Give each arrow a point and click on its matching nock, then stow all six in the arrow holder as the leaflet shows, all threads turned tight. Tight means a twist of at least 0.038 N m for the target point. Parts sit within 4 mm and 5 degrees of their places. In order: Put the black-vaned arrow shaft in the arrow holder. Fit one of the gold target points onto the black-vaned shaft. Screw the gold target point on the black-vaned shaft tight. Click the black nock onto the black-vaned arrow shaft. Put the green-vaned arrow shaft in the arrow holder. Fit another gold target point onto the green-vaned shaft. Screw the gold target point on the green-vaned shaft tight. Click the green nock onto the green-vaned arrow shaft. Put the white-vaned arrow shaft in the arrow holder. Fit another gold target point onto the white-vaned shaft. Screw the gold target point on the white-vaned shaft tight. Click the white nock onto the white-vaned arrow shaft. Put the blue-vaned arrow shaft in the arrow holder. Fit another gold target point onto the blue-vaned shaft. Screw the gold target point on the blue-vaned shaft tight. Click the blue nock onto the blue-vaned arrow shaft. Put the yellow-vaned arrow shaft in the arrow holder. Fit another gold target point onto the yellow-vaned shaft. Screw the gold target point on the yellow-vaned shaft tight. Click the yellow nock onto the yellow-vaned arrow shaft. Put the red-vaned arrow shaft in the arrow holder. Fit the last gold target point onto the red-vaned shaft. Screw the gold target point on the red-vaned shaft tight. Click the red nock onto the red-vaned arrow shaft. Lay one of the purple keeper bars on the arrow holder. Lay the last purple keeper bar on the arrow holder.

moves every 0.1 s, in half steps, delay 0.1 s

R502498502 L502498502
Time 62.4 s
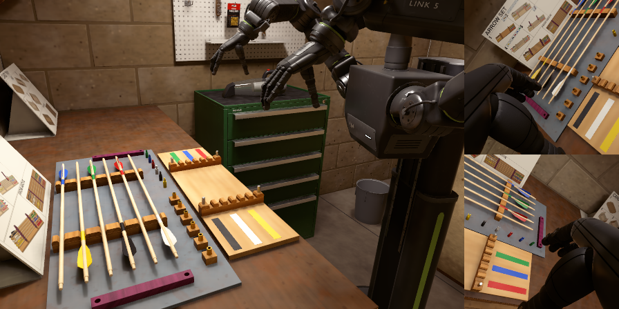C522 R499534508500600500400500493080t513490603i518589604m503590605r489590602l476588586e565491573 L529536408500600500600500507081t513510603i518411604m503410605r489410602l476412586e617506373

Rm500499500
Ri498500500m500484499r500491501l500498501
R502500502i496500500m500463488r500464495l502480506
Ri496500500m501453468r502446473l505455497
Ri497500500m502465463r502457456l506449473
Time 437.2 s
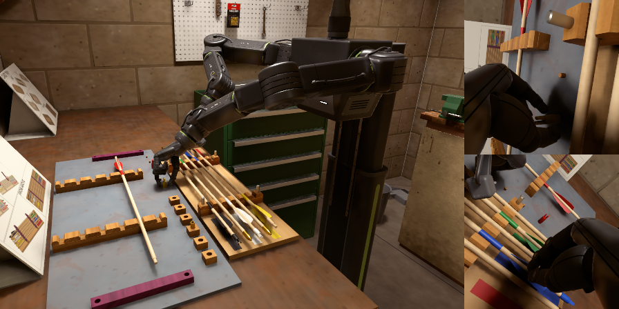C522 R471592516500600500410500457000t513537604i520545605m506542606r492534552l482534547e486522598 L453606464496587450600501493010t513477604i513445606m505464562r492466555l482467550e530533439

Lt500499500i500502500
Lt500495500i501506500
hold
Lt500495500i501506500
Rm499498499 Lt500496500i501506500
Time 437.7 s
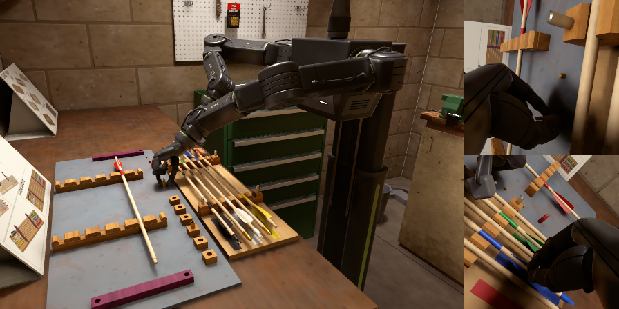C522 R471592516500600500410500457000t513537604i520545605m506542606r492534551l482534546e486522598 L453606464496587450600501493004t513473604i513449606m505464562r492466555l482467550e530533440

Lt500496500i501506500
Lt500497499i500504498
Lt500496498i500505497m500500498r500500498l500500498
Rm500497499
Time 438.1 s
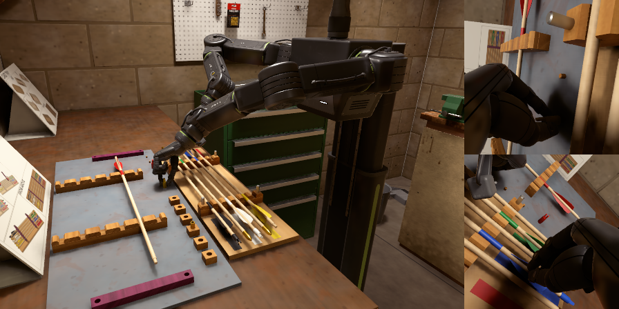C522 R471592516500600500410500457000t513537604i520545605m505543606r492534551l482534546e486522598 L453606464496587450600501493001t513472605i514453606m505464562r492466555l482467550e530533440

Li501504499m500500497r500500497
Ll501500498
R510496486 L506482497502500502500
R520494466 L509458494507500503500t501496499m500500498r500499499
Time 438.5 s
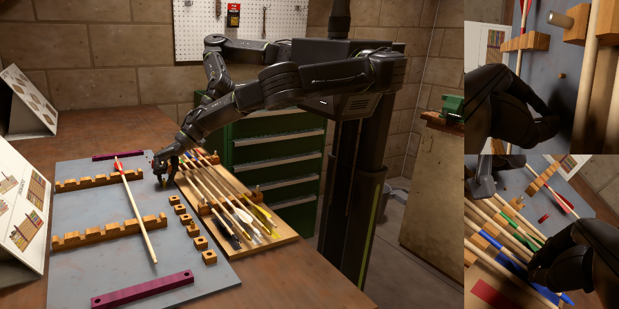C522 R471592516500600500410500457000t513537604i520545605m505542606r492534551l482534546e486522598 L453606464496587450600501493001t513471604i514453606m505464559r492466552l482467547e530533440

R529492448 L521430482515498505500
R534490441 L536412467526496509500e544442420
R535490438 L554418449535492514500
R535488438e480490426 L568434438540492519500
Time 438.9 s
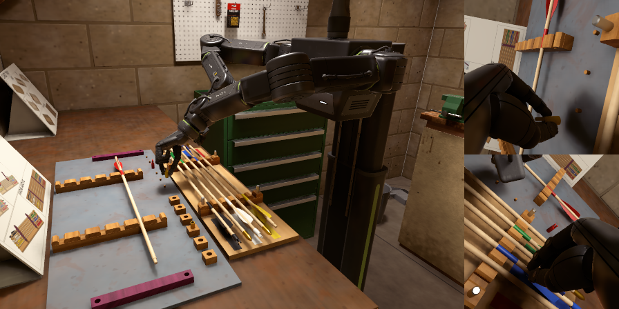C522 R475591510500600500410500457000t513537604i520545605m505542606r492534551l482534546e482522590 L455597462494590457600504494001t513472604i514453606m505464557r492465552l483467547e533528432

R535492438e483484420 L577458433541490521500
R535494436e486474413 L584478427541492523500
R532502441e492470412 L589492424539490523500
R529508448e497470417 L591498424539490523500
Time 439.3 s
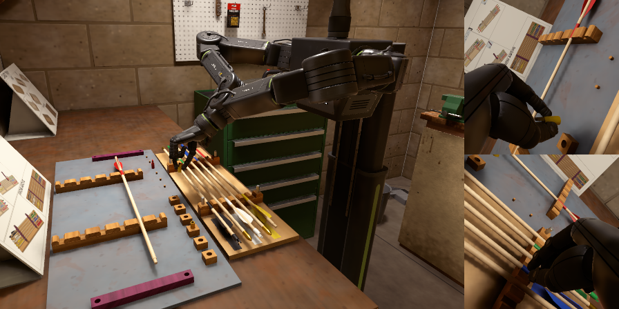C522 R480590499500600500410500457000t513537604i520545605m505542606r492534551l482534546e479520577 L467589452484596477599516501001t513472604i514453606m506464557r492465552l483467547e549524413

R524518457e497484431 L591500424539490523500
R522526465e497504443 L592502426539492523500
R516534477e498518456 L590502426541492521500
R510536488 L590502426540494519500
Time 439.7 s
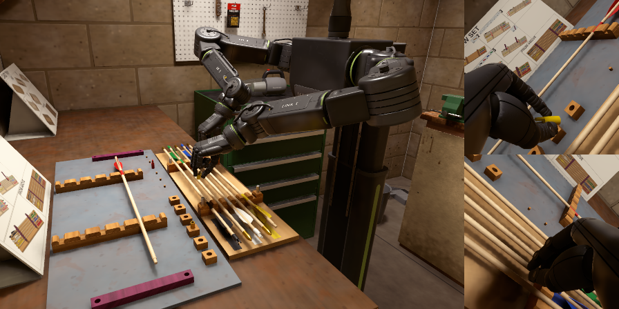C522 R485593490500600500410500457000t513537604i520545605m505542606r492534551l482534546e479516565 L483588439470595501595530512001t513472604i514453606m506464557r492465552l483467547e572530398

R505528495 L588502424542494517500
L588502424542496517500
L588502426543498514500
R501500504 L588502426543498512500
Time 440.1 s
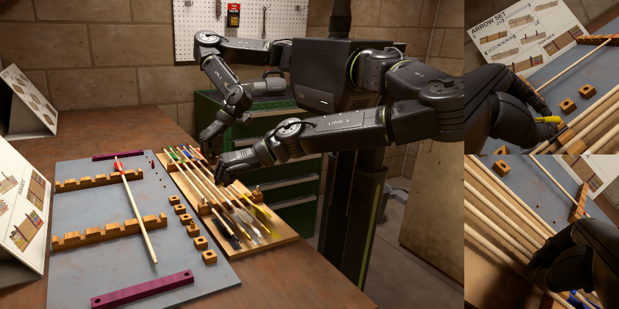C522 R486598489500600500410500457000t513537604i520545605m505542606r492534551l482534546e478520561 L497589426460589522591535523001t513472604i514453606m506464557r492465552l483467547e598534393

L586502425545500510500
L586502425545500510500
L584502425545502510500
L584502427547502510500
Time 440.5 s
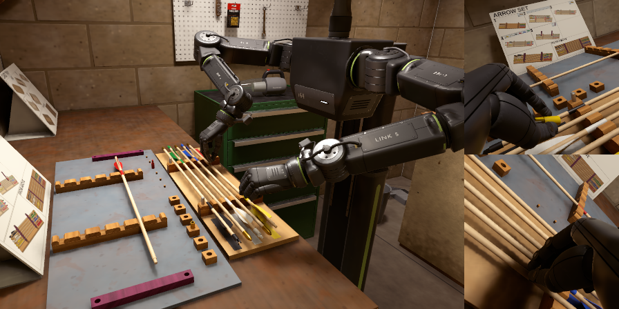C522 R486598489500600500410500457000t513537604i520545605m505542606r492534551l482534546e478520561 L511589414455578543588533533001t513472604i514453606m506464557r492465552l483467547e617533395

L586508429547502510500
L588514428547502510500
L580530436545500510500
L567542445538498509500
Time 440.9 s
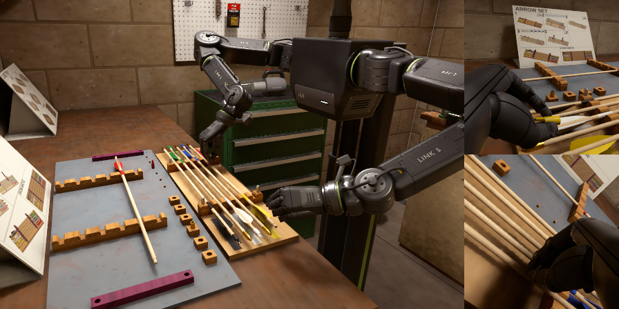C522 R486598489500600500410500457000t513537604i520545605m505542606r492534551l482534546e478520561 L525590402451561562587529540001t513472604i514453606m506464557r492465552l483467547e627532398

L540554466528498507500
L515554485515498505500
L500542500
L497524505
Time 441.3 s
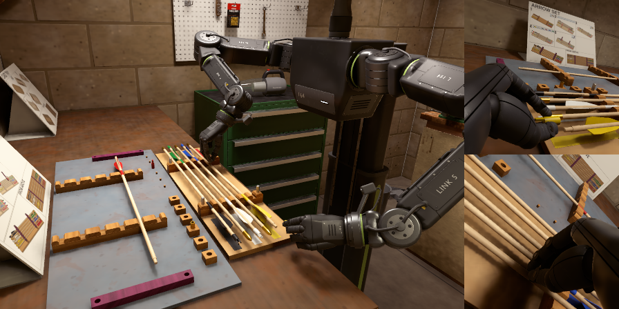C522 R486598489500600500410500457000t513537604i520545605m505542606r492534551l482534546e478520561 L532597396448549570585526545001t513472604i514453606m506464557r492465552l483467547e625534397

hold
hold
hold
L500498502
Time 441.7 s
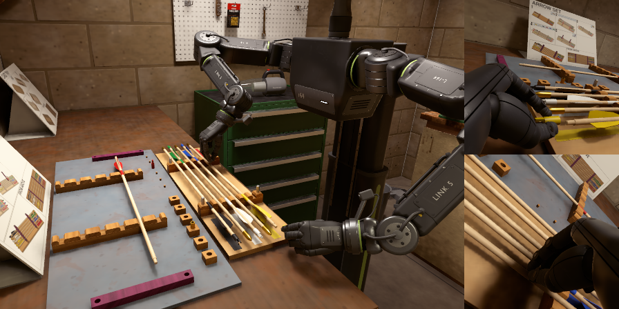C522 R485598489500600500410500457000t513537604i520545605m505542606r492534551l482534546e478520561 L531600397448548571585526546001t513472604i514453606m506464557r492465552l483467547e622536396

hold
hold
R499500504 L501498504
R497500505 L499498506
hold
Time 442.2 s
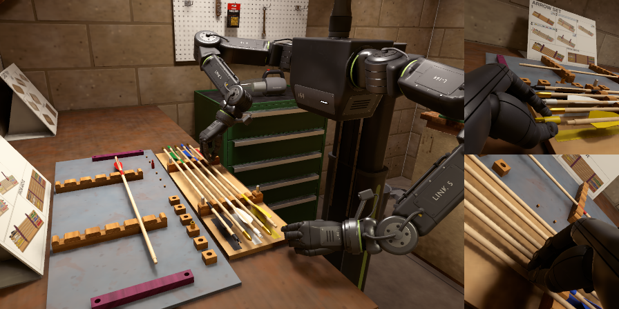C522 R485598489500600500410500457000t513537604i520545605m505542606r492534551l482534546e478520561 L531600397448548571585526546001t513472604i514453606m506464557r492465552l483467547e622536396

hold
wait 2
R501502504
R496512503
R494522503
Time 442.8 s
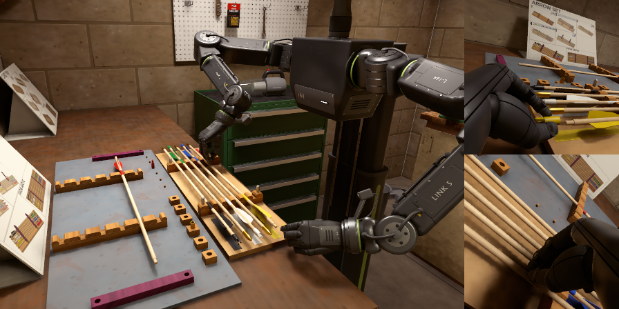C522 R485598489500600500410500457000t513537604i520545605m505542606r492534551l482534546e478520562 L531600397448548571585526546001t513472604i514453606m506464557r492465552l483467547e622536396

R496524503
R498522502
R501522504t500506498i500497499m500499499 L500498502
R501522504t500509498i499496499m500499500
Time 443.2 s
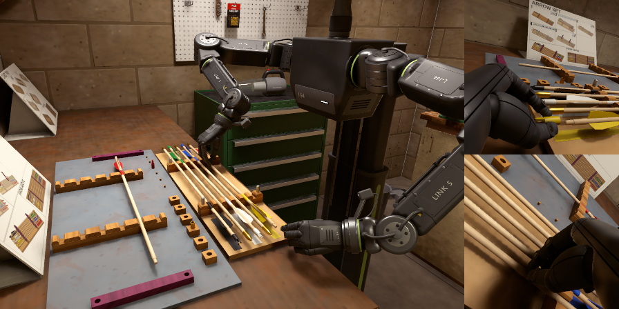C522 R484600489500600500410500457000t514537604i520545605m505538603r492534551l482534546e478522561 L531600397448548571585526546001t513472604i514453606m506464557r492465552l483467547e622536396

R499522504
R499524504
R499526504
hold
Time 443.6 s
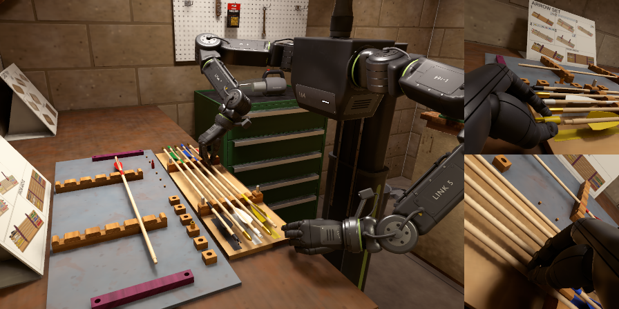C522 R484601489499600500410499457000t513538605i520545605m505538603r492534551l482534546e478522561 L531600397448548571585526546001t513472604i514453606m506464557r492465552l483467547e622536396

hold
L493506503
R496528503 L489512508
L487514508
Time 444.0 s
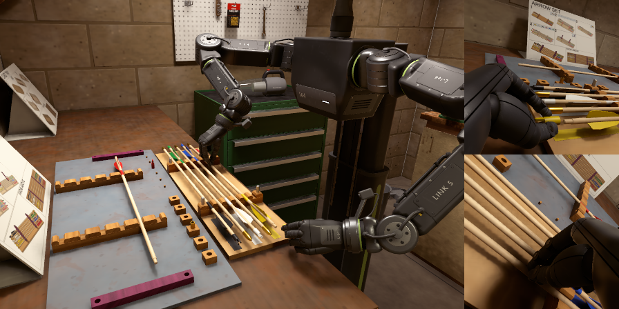C522 R485601489499600500410499457000t513538605i520545606m505538603r492534551l482534546e478523561 L531601398448548570585526546001t513472604i514453606m506464557r492465552l483467547e621536396

L489512508
L491508504
hold
hold
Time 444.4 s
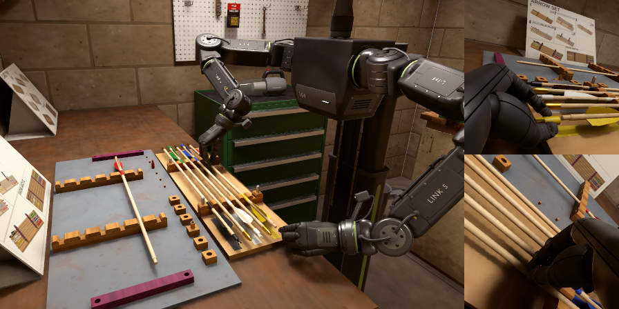C522 R485601489499600500410499457000t513538605i520545606m505538603r492534551l482534546e478523561 L530602399448548571585526546001t513472604i514453606m506464557r492465552l483467547e620537396

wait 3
L494502499
L492502500
hold
L494502499
hold
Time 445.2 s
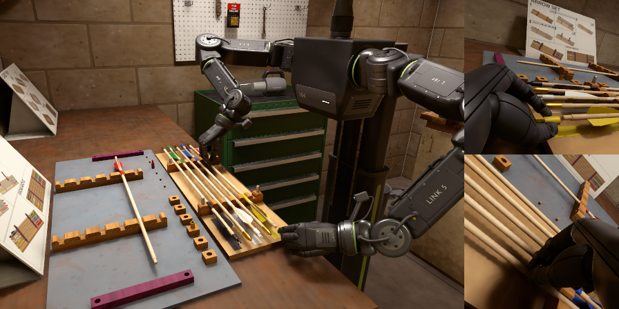C522 R485601489499600500410499457000t513538605i520545606m505538603r492534551l482534546e478523561 L530603399448548570585526546001t513472604i514453606m506464557r492465552l483467547e619537396

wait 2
L494500501
L492500501502500500500
L490498502
L490498502502500502500
hold
